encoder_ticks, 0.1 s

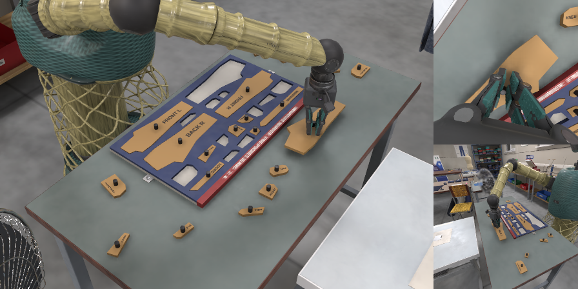R joints 118 17 48 82 -56 -66 111, 850 -40 37, 0 0 -100, -89 -45 0, 11. Torso joints 491. Base. Camera 1214 -1047 996, -40 58 -71, 83 56 -1
3396,2241,2600,2985,1414,1302,3311,11,491,0,0,2048

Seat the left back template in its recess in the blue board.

3411,2246,2607,2997,1419,1287,3271,0,490,0,0,2048
